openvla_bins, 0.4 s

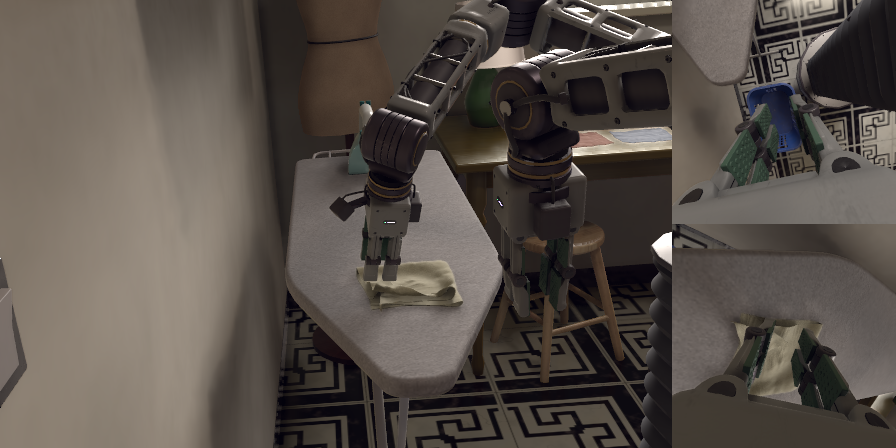R 67 57 1207, -6 74 67, -6 -68 73, 33. L 222 71 867, 10 85 51, 98 -16 7, 28. Camera 1415, -7 -94 -34

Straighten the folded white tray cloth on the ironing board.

147 124 161 57 166 127 37 128 127 129 128 128 128 64
